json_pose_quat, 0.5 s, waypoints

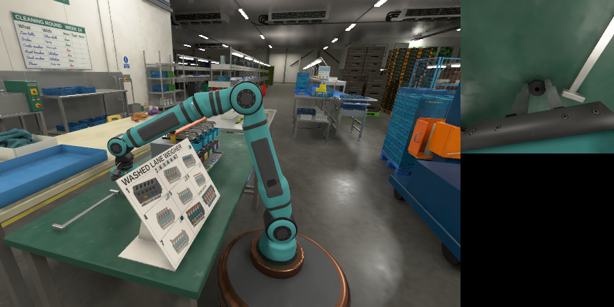R 247 667 16, -1 0 -100, -6 100 0, 30. Base. Camera -708 437 531, 91 -23 -34, -24 -97 2
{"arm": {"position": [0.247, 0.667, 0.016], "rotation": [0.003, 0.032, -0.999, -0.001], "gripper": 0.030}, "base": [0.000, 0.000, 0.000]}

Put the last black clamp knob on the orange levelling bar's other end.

{"arm": {"position": [0.318, 0.608, 0.158], "rotation": [0.003, 0.297, -0.955, -0.002], "gripper": 0.020}}
